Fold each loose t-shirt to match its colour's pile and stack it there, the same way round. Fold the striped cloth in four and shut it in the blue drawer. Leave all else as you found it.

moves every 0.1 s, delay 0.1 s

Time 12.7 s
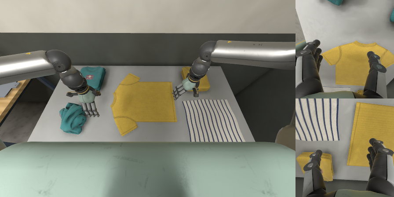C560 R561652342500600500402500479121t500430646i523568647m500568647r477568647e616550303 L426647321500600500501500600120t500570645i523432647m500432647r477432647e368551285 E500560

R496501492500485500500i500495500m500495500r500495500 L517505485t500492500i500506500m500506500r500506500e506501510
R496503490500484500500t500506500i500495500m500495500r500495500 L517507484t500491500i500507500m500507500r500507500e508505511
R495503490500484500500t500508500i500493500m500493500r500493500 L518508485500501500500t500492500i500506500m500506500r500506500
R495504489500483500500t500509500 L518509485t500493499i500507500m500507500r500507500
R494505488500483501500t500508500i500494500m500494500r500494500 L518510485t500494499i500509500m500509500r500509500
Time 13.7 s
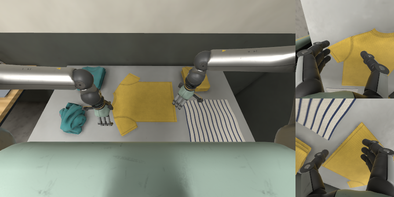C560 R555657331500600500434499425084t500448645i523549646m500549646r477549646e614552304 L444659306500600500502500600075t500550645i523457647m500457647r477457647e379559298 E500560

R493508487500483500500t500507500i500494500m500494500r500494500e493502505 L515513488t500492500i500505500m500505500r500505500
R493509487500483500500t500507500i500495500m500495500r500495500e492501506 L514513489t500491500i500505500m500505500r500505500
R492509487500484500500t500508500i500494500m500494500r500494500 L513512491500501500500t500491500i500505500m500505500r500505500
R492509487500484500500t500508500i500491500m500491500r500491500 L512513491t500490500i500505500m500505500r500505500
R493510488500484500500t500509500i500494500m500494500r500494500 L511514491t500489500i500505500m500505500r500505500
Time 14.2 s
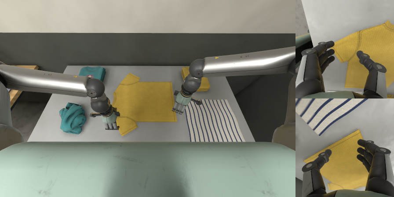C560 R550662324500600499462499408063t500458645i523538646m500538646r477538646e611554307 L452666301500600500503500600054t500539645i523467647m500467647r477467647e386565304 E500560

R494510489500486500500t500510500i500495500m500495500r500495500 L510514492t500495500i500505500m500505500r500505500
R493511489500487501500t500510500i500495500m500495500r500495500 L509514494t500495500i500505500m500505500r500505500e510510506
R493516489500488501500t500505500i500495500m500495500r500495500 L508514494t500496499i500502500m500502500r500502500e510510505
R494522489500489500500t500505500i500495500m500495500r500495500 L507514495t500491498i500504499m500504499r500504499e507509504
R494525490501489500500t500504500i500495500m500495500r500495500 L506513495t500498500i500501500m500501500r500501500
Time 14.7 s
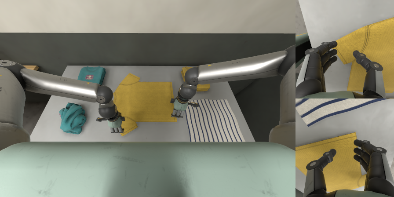C560 R547670319500600499487499401044t500469645i523530646m500530646r477530646e607559309 L457674297500600500503500600039t500530645i523473647m500473647r477473647e392571307 E500560

R493523492501491500500t500505499i500498500m500498500r500498500 L505511496t500498500i500502500m500502500r500502500
R497514495500495500500t500501500 L503506497t500501501i500500501m500500501r500500501
Rt500503499i500499500m500499500r500499500
Rt500500501
Rt500500501
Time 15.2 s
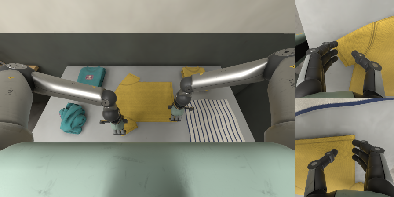C560 R545678316500600500498500400036t500473645i523527646m500527646r477527646e605564310 L459678296500600500503500600036t500528645i523474647m500474647r477474647e394574308 E500560

R500499499t500499500
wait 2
R499499498 L499500500
hold
R500499499
hold
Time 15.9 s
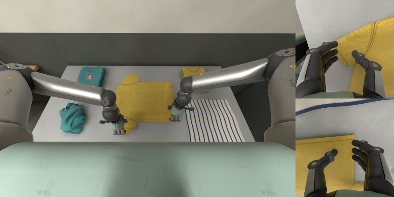C560 R545678316500600500497500400037t500472645i523526646m500526646r477526646e605564310 L459678297500600500503500600036t500528645i523474647m500474647r477474647e394574307 E500560

L500499499
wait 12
R500501498 L501501498
R500502497 L502503497
R500504497 L503504497
R500505497 L504504497
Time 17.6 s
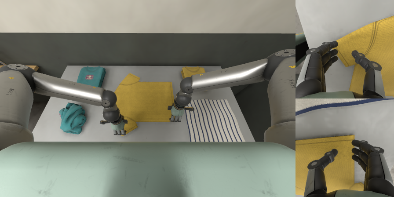C560 R545679316500600500497500400037t500472645i523526646m500526646r477526646e605564310 L459680296500600500503500600036t500528645i523474647m500474647r477474647e394575308 E500560

R500505497 L504504497
R501504497 L503505497
R501504497 L503504497
R500503497 L503503497
R500501498
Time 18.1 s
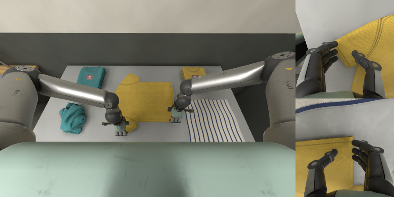C560 R545682315500600500497500400037t500472645i523526646m500526646r477526646e605566310 L461682295500600500503500600036t500528645i523474647m500474647r477474647e397577308 E500560

hold
hold
R500500499 L500500499
R500501499 L500501499
R500502499 L500502499
R500502499 L500502499
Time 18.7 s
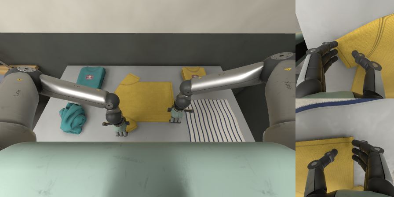C560 R545683315500600500497500400037t500472645i523526646m500526646r477526646e605567309 L461683295500600500503500600036t500528645i523474647m500474647r477474647e397578308 E500560

R500502499 L500502499501500500500
R500502499 L500502499
R500502499
R500502499 L499501499
R500502499 L499502499
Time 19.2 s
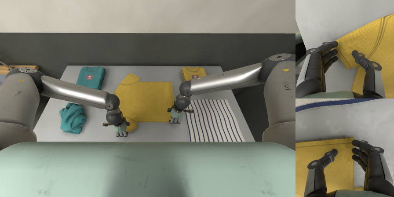C560 R545684314500600500497500400037t500472645i523526646m500526646r477526646e604568309 L461684295500600500503500600036t500528645i523474647m500474647r477474647e397579308 E500560

R500502499 L500502499
R500502499 L500502499
L500502499
R500501499
hold
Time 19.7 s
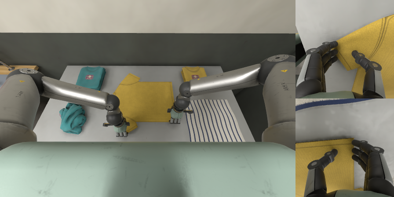C560 R545686314500600500497500400037t500472645i523526646m500526646r477526646e604569309 L461685295500600500503500600036t500528645i523474647m500474647r477474647e397579308 E500560

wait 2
R500500499 L500500499
R500501499 L500501499
R500501499 L500502499
R500502499 L500502499
R500502499 L500502499
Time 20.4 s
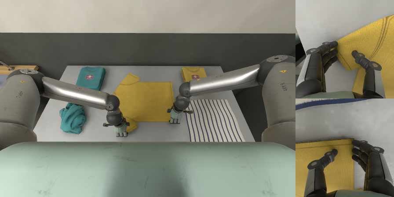C560 R545686314500600500497500400037t500472645i523526646m500526646r477526646e604569309 L461686295500600500503500600036t500528645i523474647m500474647r477474647e397580308 E500560

R500502499 L500502499
R500502499 L500502500
R500502499 L500502500
R500502499 L500502499
Li500500499m500500499r500500499
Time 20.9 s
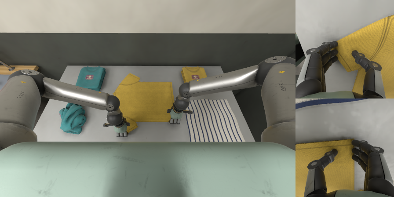C560 R545687315500600500497500400036t500472645i523526646m500526646r477526646e604570310 L461687295500600500503500600036t500528645i523474647m500474647r477474647e397580308 E500560

hold
Ri500500501 Lm500499500
Rm500500501r500500501
Rt500501501
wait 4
R500502500t500503500i500499500m500498500r500499500 L500502500t500498500i500502500m500502500r500502500
R500502501t500506498i500497499m500497499r500497499 L500501501t500495499
R500502502t500511497i500494499m500494499r500494499 L500501502t500488497i500505499m500505499r500505499
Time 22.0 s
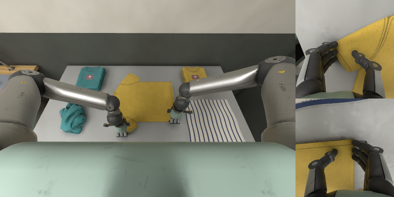C560 R545687315500600500498500400034t500474645i523526647m500525647r477526647e604570310 L461687295500600501503499600034t500527645i523475646m500475646r477475646e397581308 E500560

R500501502t500515495i500492498m500492498r500492498 L500502502t500481494i500509498m500509498r500509498
R500501502t500519493i500489497m500489497r500489497 L500501502t500478491i500512497m500512497r500512497
R500501502t500515494i500491498m500490498r500490498 L500501501t500483493i500510498m500510498r500510498
R500501501t500512495i500492498m500492498r500492498 L500501501t500489496i500508499m500508499r500508499
R500501501501500500500t500506499i500495500r500495500 L500500501t500496500
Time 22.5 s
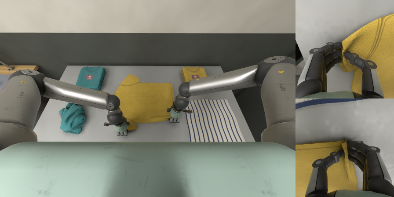C560 R545688316500600500497500400002t500493638i523513644m500513644r477513644e603570310 L461688296500600500503500600000t500504637i523487643m500487643r477487643e397581307 E500560

R500501502i500496500m500495500r500496500 L500500502t500497501i500504500m500505500r500504500
R500501502 L499502502t500498501
R500502502t500505499i500496500m500493499r500496500 L500502502t500497500i500503500m500507499r500503500
R500502503 L500502503
R501502503t500509497i500495499m500491498r500495499 L499502503t500494498i500503499m500509498r500504499
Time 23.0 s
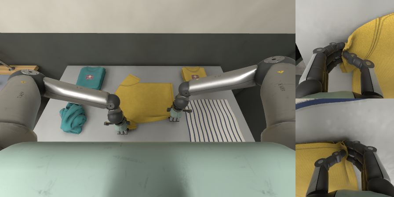C560 R545688317500600500497500400000t500495639i523508644m500513645r477508644e603570310 L462688298500600500503500600000t500503639i523492644m500487645r477492644e397580308 E500560

R501503504m500490497r500495498 L499502503i500503499
R501502503t500511495i500495499m500488497r500494498 L499502503t500490496i500505499m500512497r500505499
R501502503t500512494m500486496 L500502503t500490495r500505498
R500502503i500497499r500495498 Lt500489494i500504499m500514496
Rt500512494i500497499m500485496 L500502501t500489494i500503499r500504499
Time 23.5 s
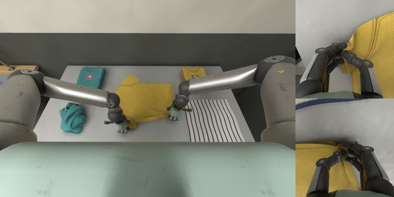C560 R545688319500600500498500400000t500497640i523502643m500514646r477504643e603570311 L462687299500600500503500600000t500502640i523497643m500486646r477497642e397580308 E500560

Rr500496499
R501502500m500484495 Lt500489494m500515496
Rt500512493r500496499 L499502500i500502500
R501502500i500498500m500483495 Lm500516495r500502499
Rt500513493 Lt500488493
hold
Rr500496498
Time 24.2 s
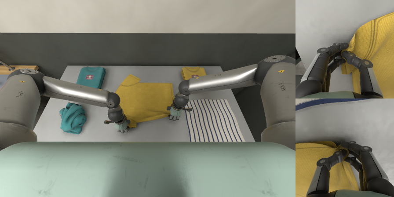C560 R545687319500600500498500400000t500498641i523499642m500515647r477501643e603569310 L462687299500600500503500600000t500502640i523500642m500486646r477499642e397580308 E500560

Rm500482494
Rt500513492i500498499
R500502499
R501500500 L500496500
R501496500500500499500 L500485501
R501492501 L500477503i500501499m500517494
R500490501 L500475504m500517494
R500489501t500513493r500497499 L500475506r500502500
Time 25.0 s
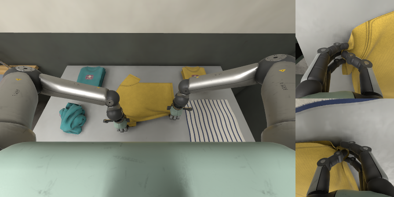C560 R545685319500600500498500400000t500499640i523498642m500515647r477501642e603568310 L461680300500600500503500600000t500501640i523501642m500486647r477500642e396575308 E500560

R500490502 L501476509
R500491503m500481493r500497499 L500478511t500488494
R500491503t500513492 L500478514
R500491504i500499500r500497499 L500479516i500501500m500518494
R500492505 L501481517499499500500t500488493r500502499
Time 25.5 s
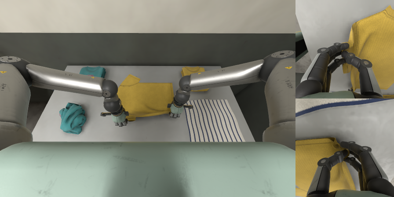C560 R545680321500600500498500400000t500499641i523498642m500515648r477500642e604565310 L462668306500600501503499600000t500500640i523501641m500485647r477501642e395566310 E500560

R500493505r500497499 L501482519m500519493e500484503
R501493506m500480493 L501484521500500500500t500487492i500501500r500503499e502482504
R501493506r500497499 L501486521i500501500e504479505
R500494506i500499500 L500488523e506480505
R500495506t500513493m500480492r500497499 L500490524i500501500m500520493e503487503
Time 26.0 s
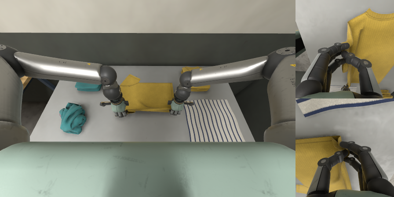C560 R545677325501600500498500400000t500500640i523497642m500515649r477499643e604562310 L462659318500600500502500600000t500500640i523503641m500485648r477502642e396556312 E500560

R500496507 L500492525e504491503
R500497507m500479492 L500494525
R500498506t500513492i500499499r500497498 L501495525i500501500
R500497507 L501498525
R501499507i500499500m500478491r500497499 L500501525m500520492
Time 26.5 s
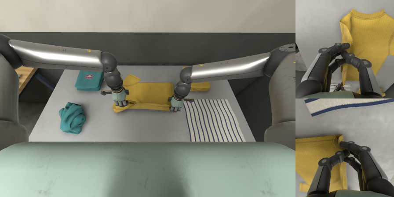C560 R545674329500600500497500400000t500501640i523496641m500515649r477498642e603560311 L462655332500600500502500600000t500500640i523504642m500485648r477502642e399552314 E500560

R500500505 L500501518r500502499
L500500508
R500499499i500499500r500497499 Lt500487492
Rt500513492
R500499499
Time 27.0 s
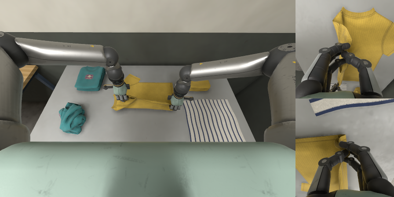C560 R545674331500600500498500400000t500501640i523495642m500515649r477497642e603560311 L463656339500600500502500600000t500500640i523504642m500485648r477503642e401553314 E500560

hold
hold
hold
R500499503501500500500e496498502 L500501509
R500498507e497496502 L500502519501500499500
R500499508 L500505522
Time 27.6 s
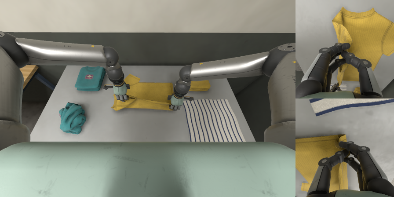C560 R545674332501600501498501400000t500501640i523495642m500515649r477497642e602560312 L463657342500600500502500600000t500499640i523504642m500485648r477503642e402553315 E500560

R500502506 L500509521
R500503506 L500510520
R501503505 L500511517
R501504504 L500513515
R500505503 L500514515
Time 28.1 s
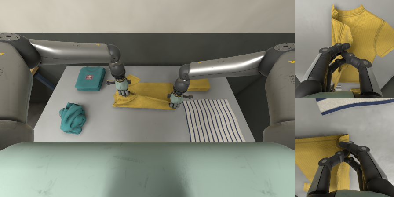C560 R545676336500600501498501400000t500501640i523495642m500515649r477497642e601561312 L463662353501600500502500600000t500499640i523504642m500485648r477503642e407557317 E500560

R500505503 L499515514
R500505503 L499517512
R500506502 L500518510
R500507502 L500518509
R501507501 L500519506
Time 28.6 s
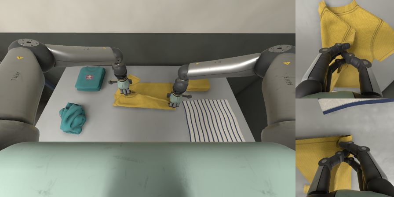C560 R545679338501600501498501400000t500501640i523495642m500515649r477497642e599564313 L463672360501600500502500600000t500499640i523504641m500485648r477503642e413563319 E500560

R501507501 L500520505
R500507500 L499521503
R500506499 L499519502
R500503499 L500512500
hold
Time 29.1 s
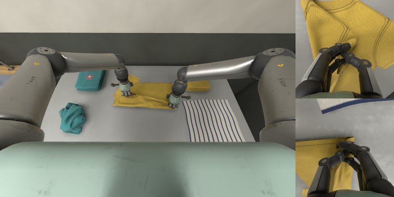C560 R545683339500600501498501400000t500501640i523495642m500515649r477497642e598566313 L463683363501600500502500600000t500499640i523504641m500485648r477503642e418570319 E500560

hold
hold
hold
R500500500
R500499499 L499497498
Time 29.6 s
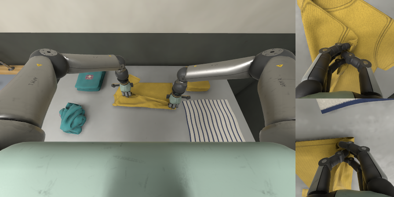C560 R545684339500600501498501400000t500501640i523495642m500515649r477497642e598566313 L463683363501600501502499600000t500499640i523504641m500485648r477503642e418570319 E500560

R500498497 L499494496500501501500
R500497497 L500492494
R500496496 L500491493500500500500
R500496496 L500490493
R500496496 L499490493
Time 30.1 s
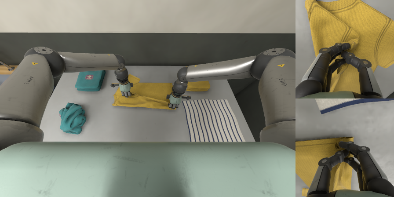C560 R545682338500600501498501400000t500501640i523495642m500515649r477497642e599565313 L463679360500600501503499600000t500499640i523504641m500485648r477503642e415567319 E500560

R500496495 L499490493
R500496495 L500490491
R500496495499501501500 L500490490
R500496494 L499489489
R499497494500500500500 L499490489
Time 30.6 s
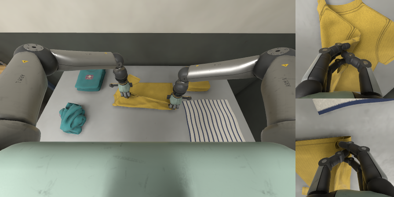C560 R545681335500600500497500400000t500501640i523495642m500515649r477497642e601564312 L463674356500600501503499600000t500499640i523504641m500485648r477503642e411564318 E500560

R499498494 L500492489499500501500e499493500
R500498493 L500493488
R500499493 L500494487
R500499493 L499495485
R500499492 L500496483
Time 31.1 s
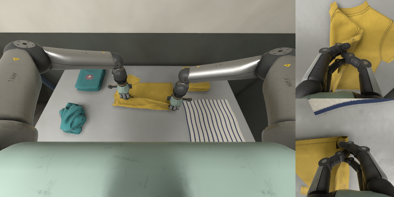C560 R545680332500600500497500400000t500501640i523495642m500515649r477496642e601564311 L463671349499600500503500600000t500499640i523504641m500485648r477503642e408561317 E500560

R500499491 L500497481
R500499491 L499497481
R500499492 L500497483
R500500493 L500498488
R500500494 L500501492
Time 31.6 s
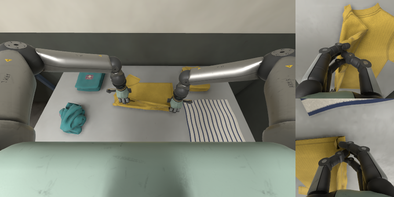C560 R545680328500600500497500400000t500501640i523495642m500515649r477496642e603565311 L462670341499600500503500600000t500499640i523504641m500485648r477503642e404561316 E500560

R500499495 L500506496
R500500497e497497502 L500510499
R500503498e496500502 L500514499
R499505498 L499515499
R499506498 L499513499
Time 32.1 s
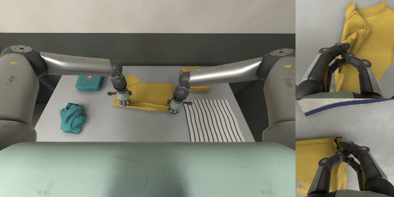C560 R545682327500600500497500400000t500501640i523495642m500515649r477496642e602565311 L462676340499600499503501600000t500499640i523504641m500485648r477503642e405565316 E500560

R500504499 L500510501
R500503499t500513492 L500509502
R500503500 L500508504
R500503501 L500507506
R500503501 L500506506
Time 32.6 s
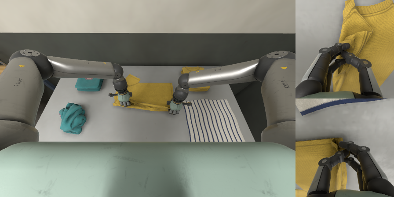C560 R545684328500600500497500400000t500501640i523495642m500515649r477496642e602567311 L463682342499600499503501600000t500499640i523504641m500485648r477503642e407568316 E500560

R500502501 L500505505
R500501501 L500503504
hold
hold
hold
hold
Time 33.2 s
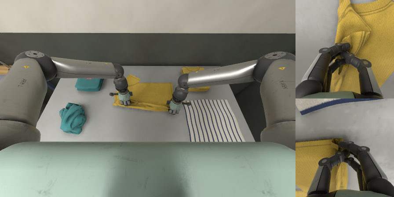C560 R545685328500600500497500400000t500501640i523495642m500515649r477496642e601567311 L463683344499600500503500600000t500499640i523504641m500485648r477503642e409569316 E500560

hold
R501498498 L500493495
R501497497 L500486491
R501496496 L500483487
R501496495 L500482485
R500497495 L500482483
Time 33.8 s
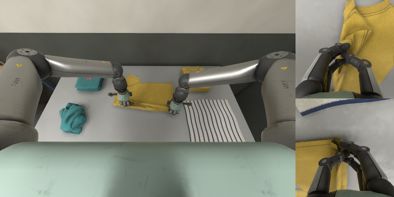C560 R545684327500600500497500400000t500501640i523495642m500515649r477496642e602567311 L463677340499600500503500600000t500499640i523504641m500485648r477503642e405566315 E500560

R500497495 L501484482e493491498
R501498495 L501489480500500500500e493492498
R501498494 L501492478
R501499493 L500496474500500500500
R501499493 L500499472
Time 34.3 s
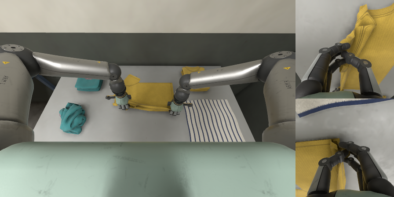C560 R546683324500600500497500400000t500501640i523495642m500515649r477496642e603566310 L463671329500600501503499600000t500499640i523504641m500485648r477503642e401563314 E500560

R501499493 L501502470
R501499493 L501502470
R501500493 L500502471
R501500493 L501503473
R500501494 L501506475
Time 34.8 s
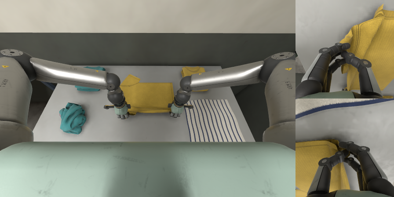C560 R546683321500600500497500400000t500501640i523495642m500515649r477496642e605567309 L463672313500600500503500600000t500499640i523504641m500485648r477503642e399566312 E500560

R500502495 L501508477e502507500
R500502495 L501510480e503508500
R500502496 L501511482e502510499
R500502496 L501511484e502510499
R500501496 L501509488
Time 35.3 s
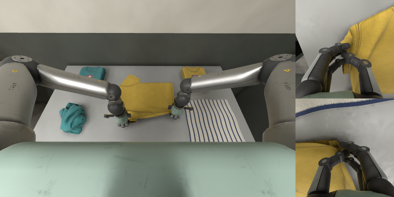C560 R546685319500600500497500400000t500501640i523495642m500515649r477496642e605568309 L464678303500600500503500600000t500499640i523504641m500485648r477503642e400571312 E500560

L500506492
hold
hold
L500499499
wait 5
R500498500 L500493501
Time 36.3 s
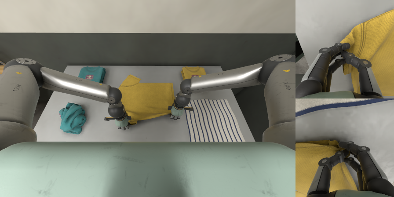C560 R546685319500600500497500400000t500501640i523495642m500515649r477496642e605568309 L464680301500600500503500600000t500499640i523504641m500485648r477503642e400572312 E500560

R500497501 L500487502
R500497501 L500486504
R500497500 L500487506
R500496501 L500487509
R499496502 L500487512500499500500
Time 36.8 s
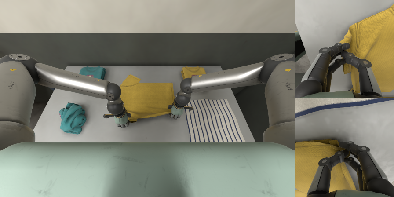C560 R546683320500600500497500400000t500501640i523495642m500515649r477496642e605567309 L464673305500600500503500600000t500499640i523504641m500485648r477503642e399568312 E500560

R500497502 L500489514
R500498502 L500491516
R500498502 L500492517
R499498503500499500500 L500493518
R499498503 L499495520
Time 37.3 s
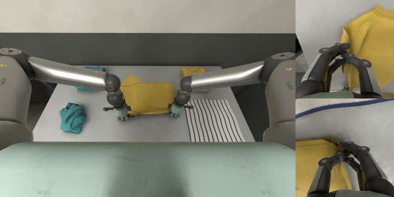C560 R546682321500600500498500400000t500501640i523495642m500515649r477496642e605566309 L464668314500600500502500600000t500499640i523504641m500485648r477503642e399563313 E500560

R500498503 L499497520
R500499503 L500499520e504495503
R500499504 L500500521e504496503
R500499504 L500502521e504497503
R499499503 L500503520
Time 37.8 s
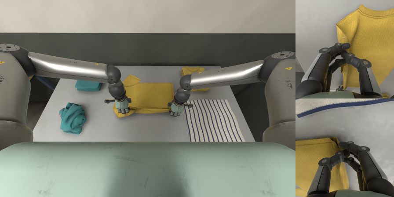C560 R546682324500600500498500400000t500502640i523495642m500515649r477496642e604566310 L464669326500600500502500600000t500499640i523504641m500485648r477503642e400561314 E500560

R499500503 L500505520
R500501503 L499507518
R500501503m500477491 L499508517
R500500502 L500508514
R500500500 L500505508
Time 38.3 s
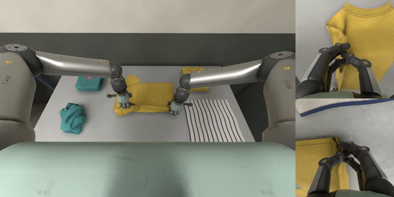C560 R546683326500600500498500400000t500502640i523495642m500515649r477496642e603566310 L464673336500600500502500600000t500499640i523504641m500485648r477503642e404563315 E500560

hold
hold
hold
hold
L500500499
hold
